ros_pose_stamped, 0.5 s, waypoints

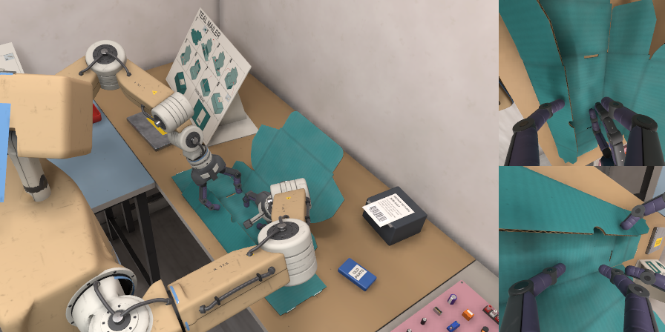R 505 -16 36, 6 59 -81, -2 81 59, 51, tips 0 -33 145, 0 34 147. L 466 55 68, 32 -26 -91, 93 -8 35, 56, tips 0 38 146, 0 -35 146. Base. Camera -59 -659 1019, 47 56 -68, 78 -62 3
right_pose: {position: {x: 0.5045, y: -0.0163, z: 0.0359}, orientation: {x: 0.000, y: 0.950, z: 0.310, w: 0.032}}
right_gripper: {position: 0.0506}
right_thumb: {thumb_x: 0.0000, thumb_y: -0.0331, thumb_z: 0.1450}
right_index: {index_x: 0.0000, index_y: 0.0341, index_z: 0.1467}
left_pose: {position: {x: 0.4662, y: 0.0548, z: 0.0676}, orientation: {x: 0.735, y: 0.644, z: 0.038, w: 0.208}}
left_gripper: {position: 0.0562}
left_thumb: {thumb_x: 0.0000, thumb_y: 0.0382, thumb_z: 0.1457}
left_index: {index_x: 0.0000, index_y: -0.0346, index_z: 0.1458}
base: {forward: 0.0000, left: 0.0000, turn_left: 0.000}

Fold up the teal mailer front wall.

right_pose: {position: {x: 0.5020, y: -0.0194, z: 0.0259}, orientation: {x: 0.005, y: 0.949, z: 0.314, w: 0.029}}
right_gripper: {position: 0.0730}
right_thumb: {thumb_x: 0.0000, thumb_y: -0.0555, thumb_z: 0.1458}
right_index: {index_x: 0.0000, index_y: 0.0347, index_z: 0.1464}
left_pose: {position: {x: 0.4373, y: 0.0586, z: 0.0776}, orientation: {x: 0.737, y: 0.640, z: 0.045, w: 0.211}}
left_gripper: {position: 0.0553}
left_thumb: {thumb_x: 0.0000, thumb_y: 0.0386, thumb_z: 0.1459}
left_index: {index_x: 0.0000, index_y: -0.0340, index_z: 0.1472}
